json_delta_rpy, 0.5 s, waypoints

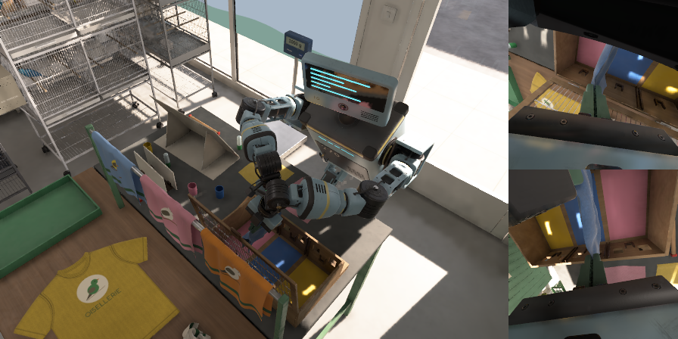R 565 16 215, 1 20 -98, 0 -98 -20, 3. L 678 16 218, 19 -30 -93, -1 95 -31, 2. Base. Camera 1199 510 1242, -51 -48 -72, -69 73 0

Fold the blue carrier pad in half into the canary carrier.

{"right": {"position": {"x": -0.2, "y": -7.1, "z": -65.0}, "rotation": {"roll": 0.1, "pitch": -0.2, "yaw": -0.1}, "grip": 0.05}, "left": {"position": {"x": -0.2, "y": -7.1, "z": -65.0}, "rotation": {"roll": 0.0, "pitch": -0.1, "yaw": 0.1}, "grip": 0.00}, "base": {"forward": -0.1, "left": 0.1, "turn_left": 0.0}}
